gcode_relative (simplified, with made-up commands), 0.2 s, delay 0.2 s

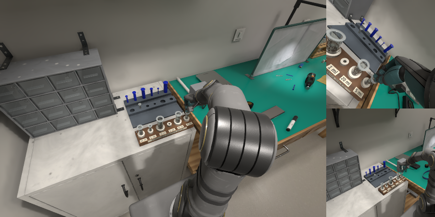R 410 -180 89, 0 0 -100, 100 -1 0, 0, tips 12 36 105, 20 41 105, 5 45 105. Base. Head -24 46. Camera 13 125 602, 63 -28 -72, -41 -91 0

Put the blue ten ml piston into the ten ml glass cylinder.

G91 G1 X0.0 Y0.0 Z0.0 A0.0 B0.0 C0.0 S6.7
M100 (index) 1.5 3.5 1.5
